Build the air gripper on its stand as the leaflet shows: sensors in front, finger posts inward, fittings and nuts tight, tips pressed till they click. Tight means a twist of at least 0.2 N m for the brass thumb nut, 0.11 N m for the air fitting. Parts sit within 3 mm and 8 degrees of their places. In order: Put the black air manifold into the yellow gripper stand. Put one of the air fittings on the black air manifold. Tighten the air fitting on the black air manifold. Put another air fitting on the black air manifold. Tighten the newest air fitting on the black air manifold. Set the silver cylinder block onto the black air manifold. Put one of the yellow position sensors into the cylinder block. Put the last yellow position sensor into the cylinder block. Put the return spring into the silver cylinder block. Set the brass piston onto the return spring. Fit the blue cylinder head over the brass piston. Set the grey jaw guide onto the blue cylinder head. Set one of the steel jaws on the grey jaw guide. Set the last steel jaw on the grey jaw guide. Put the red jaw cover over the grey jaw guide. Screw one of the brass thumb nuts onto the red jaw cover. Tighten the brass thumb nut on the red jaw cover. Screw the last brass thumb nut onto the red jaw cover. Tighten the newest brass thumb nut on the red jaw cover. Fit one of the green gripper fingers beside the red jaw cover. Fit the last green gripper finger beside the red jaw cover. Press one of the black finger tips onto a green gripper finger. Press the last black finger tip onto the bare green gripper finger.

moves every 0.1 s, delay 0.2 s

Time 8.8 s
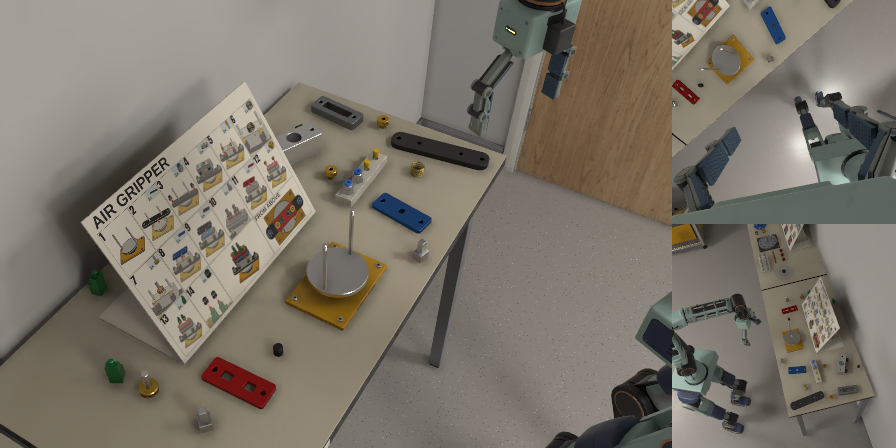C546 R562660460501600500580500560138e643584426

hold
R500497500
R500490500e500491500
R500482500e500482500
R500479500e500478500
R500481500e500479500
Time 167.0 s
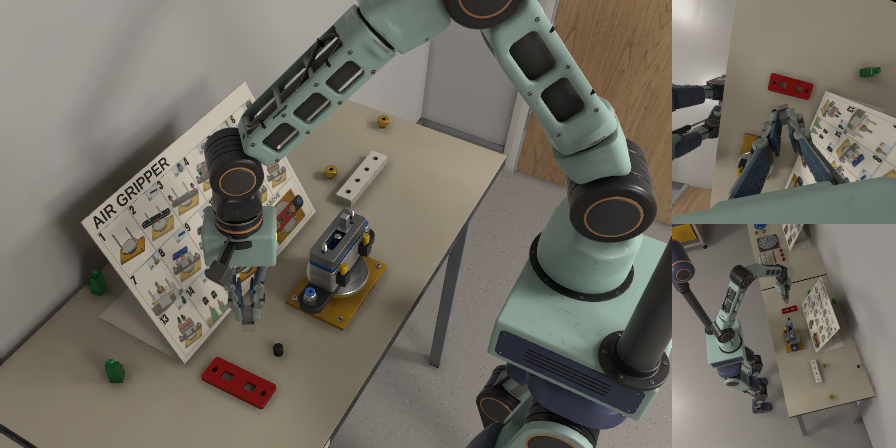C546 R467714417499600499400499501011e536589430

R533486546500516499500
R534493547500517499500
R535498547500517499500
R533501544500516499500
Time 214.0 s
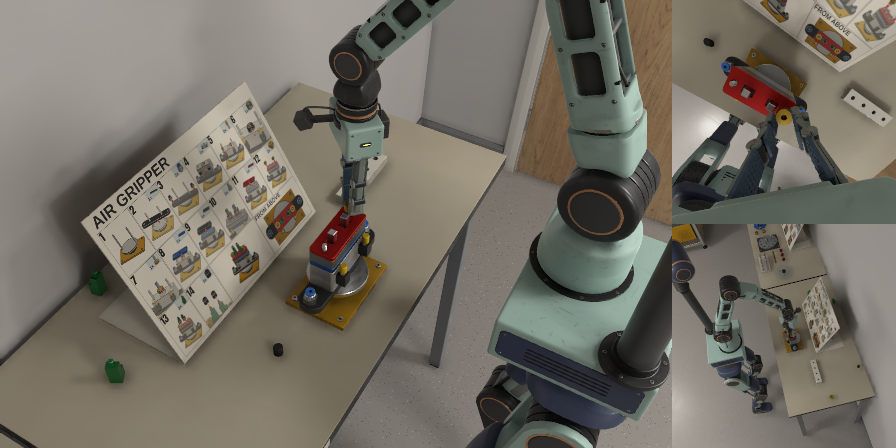C546 R506714471501600499482501598025e558580443

R500500500500557500500
R500500500500558500500
R500500500500558500500
R500500500500558499500
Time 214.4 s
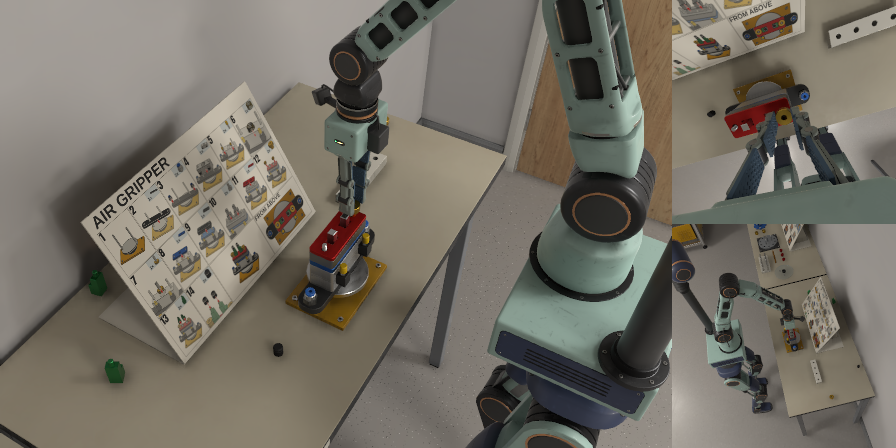C546 R506714471500600499564500577025e557580439

R500500500500558499500
R500500500500558500500
R500500500500558500500
R500500500500557500500
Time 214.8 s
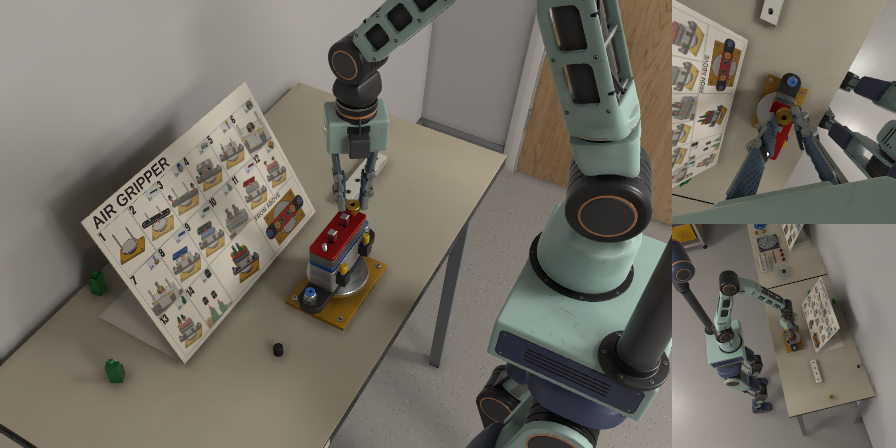C546 R506714471501600499600499500025e554580436

R500500500500558500500
R500500500500558499500
R500500500500558499500
R500500500500543500500
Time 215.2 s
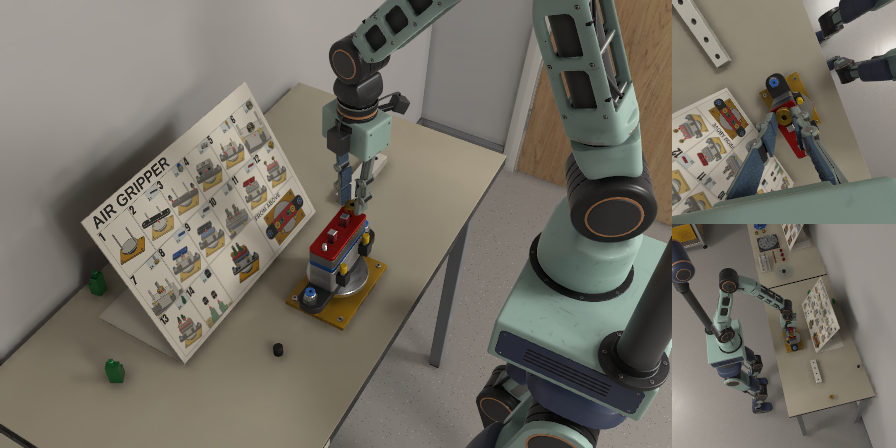C546 R506714471500600499565499424025e552581432

R500500500500519500500
hold
R500500500500502500500
hold
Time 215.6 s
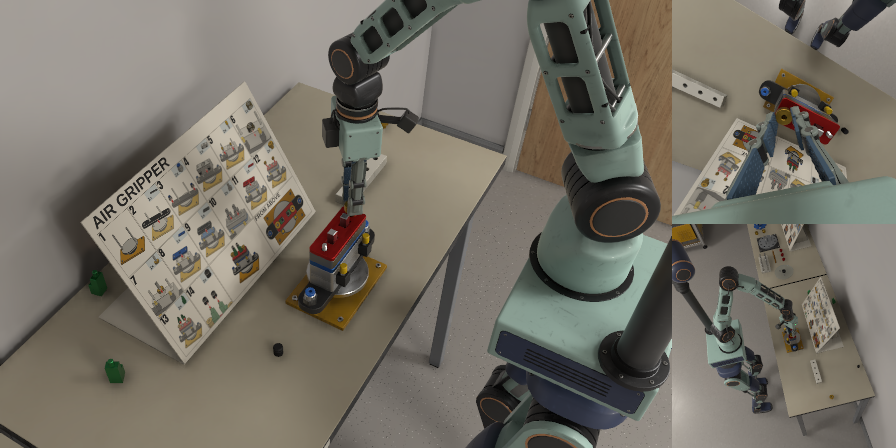C546 R506714471501600499521499402025e550581429

R500500500500501500510
R500500500500501500508
hold
hold
hold
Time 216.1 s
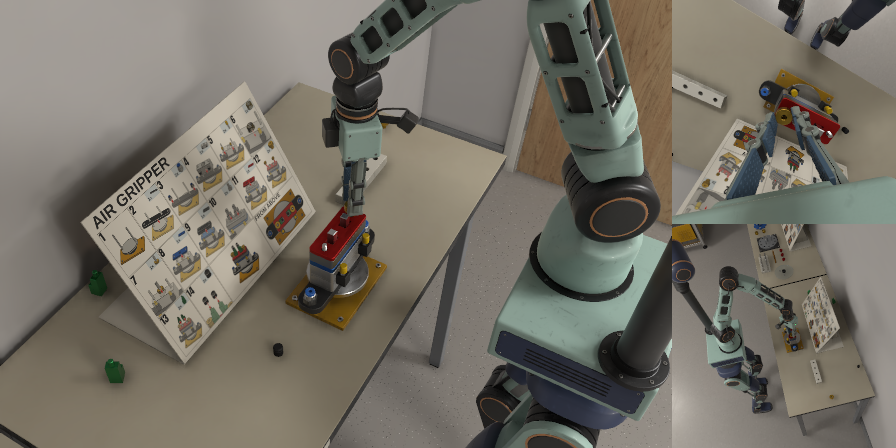C546 R506714471500600499521499402031e550581429

R500495500
R500487502500499500500
R502483510500494500500
R505485522500486500507
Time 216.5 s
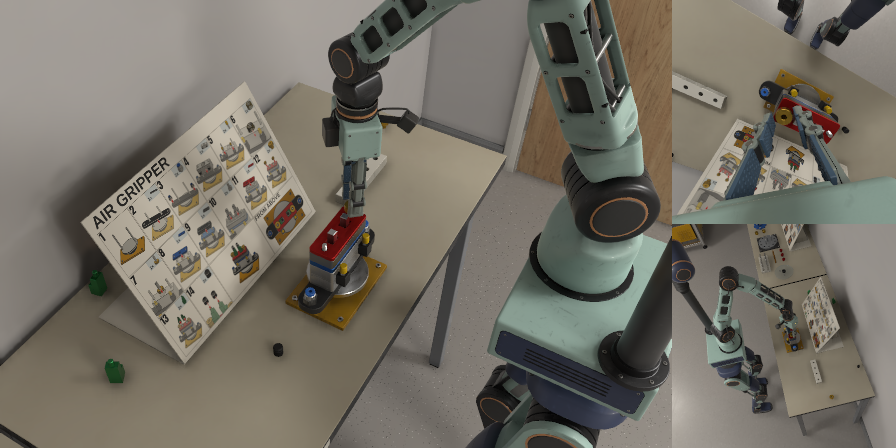C546 R506713471500600499520499402033e550581429

R507494537500477500500
R509504549500470500500
R510512554500466500500
R511516557501464500500
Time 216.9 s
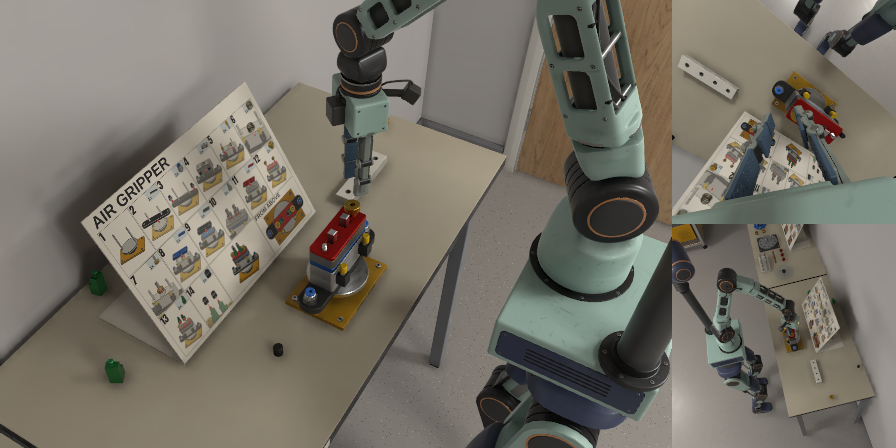C546 R508708481500600499540499408040e553580432

R511518556501464500500
R510519555501464500500
R510520555501465501500
R511521555500465501500
